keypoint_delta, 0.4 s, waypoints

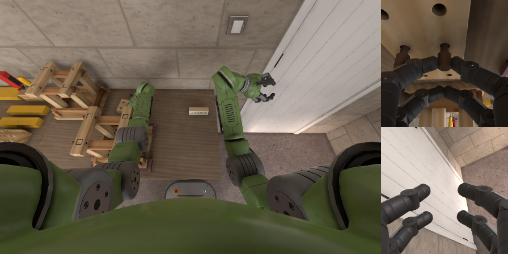R 338 465 417, 88 43 22, -3 50 -87, 30, tips 18 -23 147, 18 23 146, -18 23 147, -18 -23 146. L -385 747 530, -62 77 17, -26 0 -96, 10, tips 19 13 146, 18 -14 146, -18 -6 143, -18 5 143. Base. Head 0 63. Camera 817, 0 89 45, 100 0 0

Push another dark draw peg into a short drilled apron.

R500500500500497504500502496t500500501i500500500m500500500r500501500 L500474500503501510497501491t500486494i500520491m500510496r500491496 B500500500
